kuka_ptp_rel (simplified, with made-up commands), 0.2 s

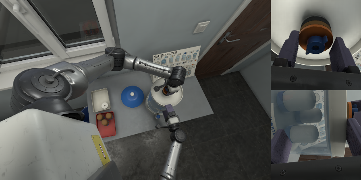R joints 11 5 -37 70 101 -40 -9, 447 82 1056, 27 95 -17, 5 17 98, 94. L joints 43 33 -61 93 52 -90 31, 506 182 1135, 1 0 -100, 33 94 0, 54. Torso joints 697. Base. Head 60 69. Camera 188 49 1820, 18 31 -93, 87 -50 0

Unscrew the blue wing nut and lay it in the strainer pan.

L: PTP_REL {A1 2.64, A2 1.13, A3 -4.16, A4 0.17, A5 2.36, A6 2.38, A7 -23.20}
